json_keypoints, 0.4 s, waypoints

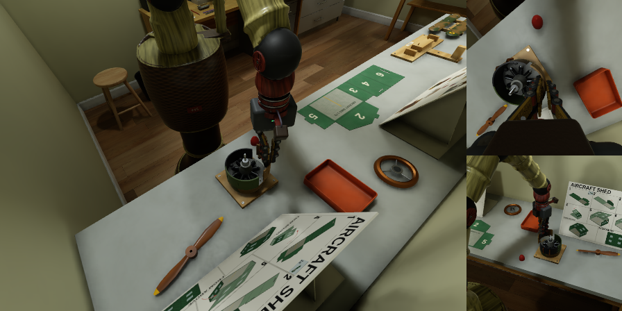R 614 167 100, 1 0 -100, 14 99 0, 7. Base. Camera 965 9 567, -63 11 -77, 26 96 -7
{"arm": {"points": [613.2, 166.9, 219.7, 612.4, 153.3, 99.7, 616.2, 180.2, 99.7]}, "base": [0.0, 0.0, 0.000]}

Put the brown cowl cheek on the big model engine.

{"arm": {"points": [613.9, 164.8, 219.8, 613.5, 154.7, 99.8, 616.4, 174.5, 99.8]}}
